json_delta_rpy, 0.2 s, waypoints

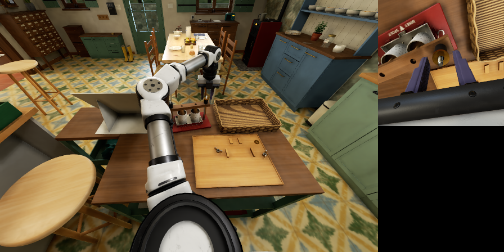R 863 -131 194, 0 1 -100, -5 -100 -1, 39. Base. Camera 250 -3 609, 68 -3 -73, -4 -100 0

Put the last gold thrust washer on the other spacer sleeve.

{"arm": {"position": {"x": -6.4, "y": -9.7, "z": 26.5}, "rotation": {"roll": 0.0, "pitch": -0.3, "yaw": -1.5}}, "base": {"forward": -0.1, "left": 0.0, "turn_left": 0.0}}
